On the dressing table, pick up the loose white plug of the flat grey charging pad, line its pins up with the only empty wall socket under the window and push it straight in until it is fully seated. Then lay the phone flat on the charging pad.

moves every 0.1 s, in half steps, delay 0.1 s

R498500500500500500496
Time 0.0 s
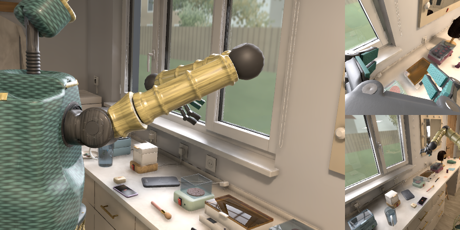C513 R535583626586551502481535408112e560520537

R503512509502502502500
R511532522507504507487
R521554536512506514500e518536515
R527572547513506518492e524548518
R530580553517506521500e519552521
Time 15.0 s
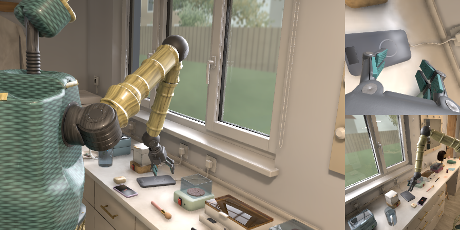C513 R494677695526588540596476489087e502514635

R404506455484464510504e471484504
R404506453486462512500e477484503
R402504455488462512504e481488503
R404502455490460513500
R409502458490460513500
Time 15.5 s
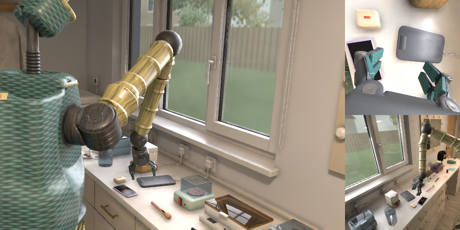C513 R470678684507593535596485522095e497511636

R423504464492462511503
R436506470494464511500
R453506479496468512500e537520494
R468506487498470512500e548522489
R483508493499476510500e542524492
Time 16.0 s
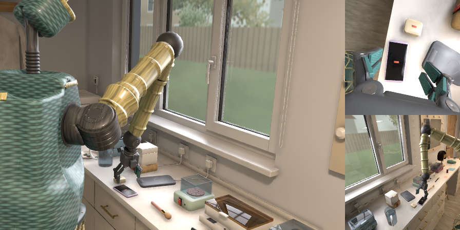C513 R452679675487595529584496553098e499513636

R492508499499482506500
R496506501501490504500
R498502502502494502500
R500500500e511506496
hold
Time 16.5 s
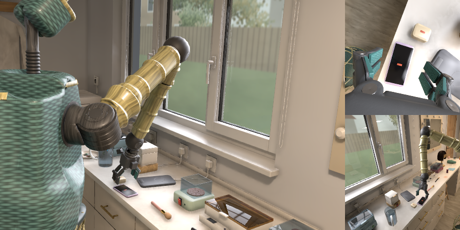C513 R450681675479594527577499564098e506517634

hold
hold
R496522499498500502497
R496544499498502502494e526554516
R496552501e532562515
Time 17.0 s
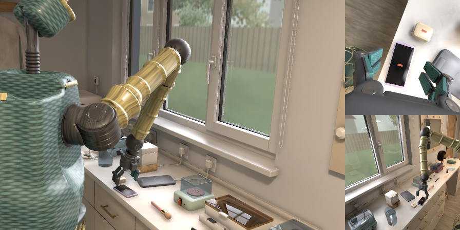C513 R450686675478594526577501563098e509523636

R495546503e522554513
R496532501e510538512
R496518501
R496508501500500500470
hold
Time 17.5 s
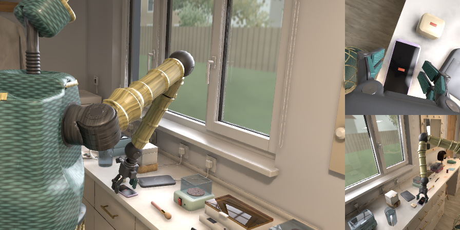C513 R449694675478594526577501563081e512532639

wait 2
R500502502
R500502502502500500493
hold
R500502502502500500504
hold
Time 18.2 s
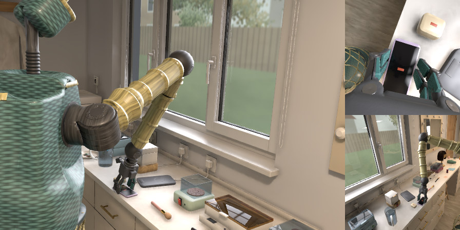C513 R449693675478594526577501563069e511531639

hold
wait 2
R502494498502508500500
R505484497500518500500
R511470494500530500500
R519462493500538500500
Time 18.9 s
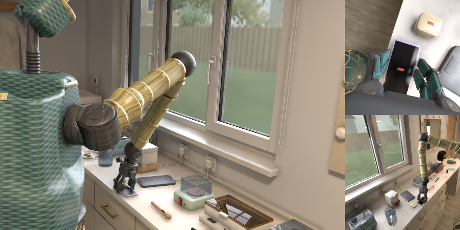C513 R450692675480594527581501558069e514531637

R533460497500544500500
R544464503500546500500
R553472512500548500500
R558478517500548500500
R561482525500548500500
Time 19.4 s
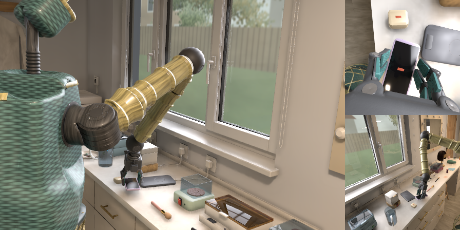C513 R461682676494594534599501515069e524526626

R562484534500550498500
R560490542500550498500e505500495
R558494547500548500500e502506500
R557500551500548500500e495508509
R552502554500548500500e489512517
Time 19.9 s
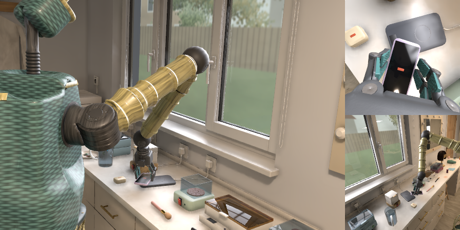C513 R479680687510594532595501468069e526526625

R546506559500548500500e487518522
R541508561500548498500e484524528
R538512558500548498500
R532514553500548500500
R523518546500546500500
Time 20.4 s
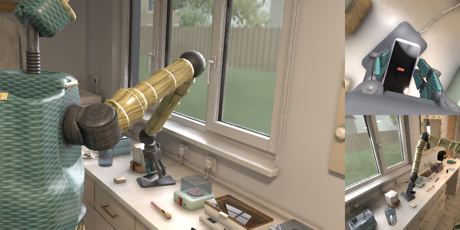C513 R491683703524594523570500428069e521533633

R517518537500542498500e479532531
R511518524502538498500e486530524
R506516513502532500500
R501512506500522500500
R498512500500516500500
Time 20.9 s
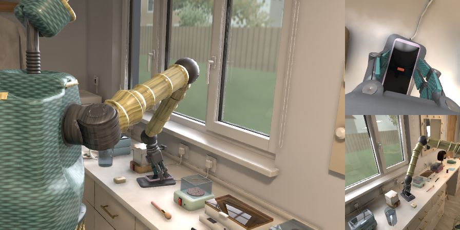C513 R495688711531594513539500408069e516540639

R498510500
R498510500
hold
hold
R500504498500500500514
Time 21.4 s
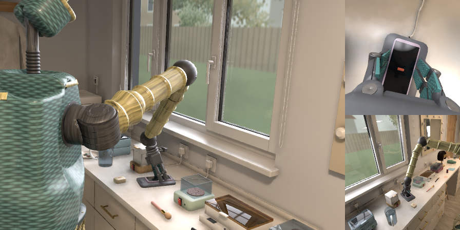C513 R495690711532594511534500406069e515541640

hold
hold
hold
R498494500
R492476499
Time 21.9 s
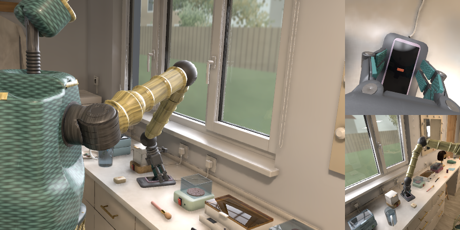C513 R495691711532594511534500406084e516541640

R486456496500500500504e504470484
R469434489e501456480
R454422483500500500504e493444479
R448418480e487440480
R446424480e485444481
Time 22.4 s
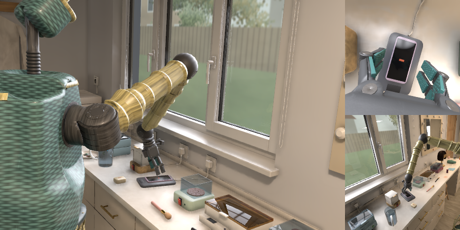C513 R489677709532594512535500406088e515532636

R454436483e486454486
R466452487e490466488
R479468493e493480493
R486482496
R494492499
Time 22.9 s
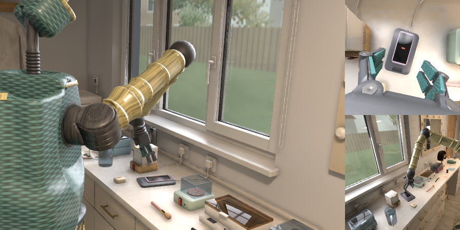C513 R478661704532594512535500406088e512520632

hold
hold
hold
hold
R500500500
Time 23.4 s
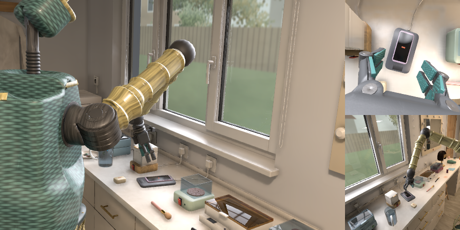C513 R477661704532594511535500406089e512520632

hold
hold
hold
hold
hold
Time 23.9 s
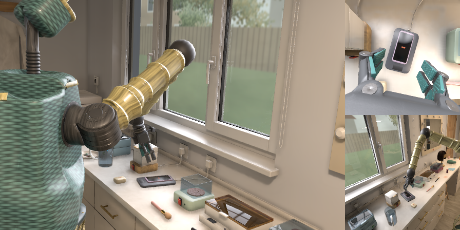C513 R477661704532594511535500406089e512520632

hold
hold
hold
hold
hold
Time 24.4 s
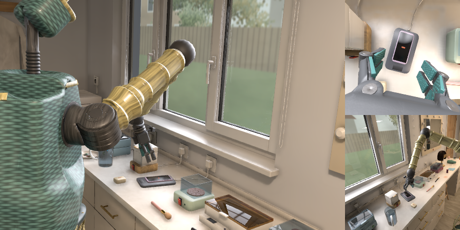C513 R477661704532594511535500406089e512520632

hold
hold
hold
hold
hold
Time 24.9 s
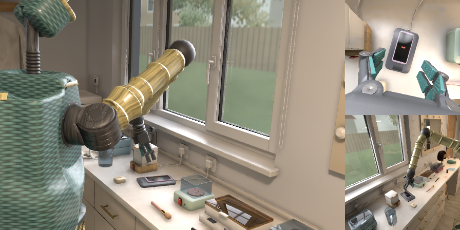C513 R477661704532594511535500406089e512520632

done
